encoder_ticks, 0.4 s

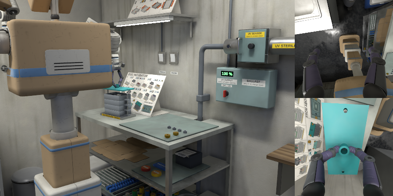R joints 111 1 114 89 64 29 76, 370 -501 214, -14 -2 -99, -23 97 1, 20, tips 0 -18 145, 0 19 146. L joints 142 1 -128 82 -62 55 -103, 431 124 398, 1 0 -100, -1 -100 0, 126, tips 0 75 146, 0 -74 147. Torso joints 636. Base. Camera -1263 429 458, 80 -58 -18, -59 -81 -1
3315,2059,3346,3057,2780,2373,2918,20,0,-18,145,0,19,146,3660,2060,587,2978,1348,2670,872,126,0,75,146,0,-74,147,636,0,0,2048

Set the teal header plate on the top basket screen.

3297,2065,3355,3055,2775,2359,2913,5,0,7,133,0,-18,126,3660,2061,587,2978,1347,2670,872,126,0,75,146,0,-74,147,636,0,0,2048
